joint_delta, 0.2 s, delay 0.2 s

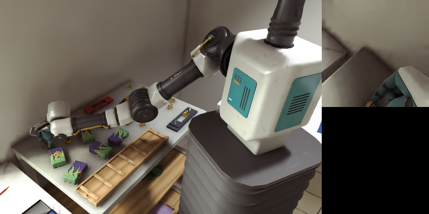R joints 39 17 41 -15 -55 51, 585 -486 884, 0 0 -100, 60 -80 0, 8, tips 15 30 125, 16 63 126, 6 44 74, -10 40 66, -22 40 59. Torso joints 462. Base. Camera 501 421 1654, -35 -74 -58, -91 41 4

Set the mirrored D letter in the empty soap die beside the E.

R480511567536467451492t503516494i502484494m500500495r500500495l501500497
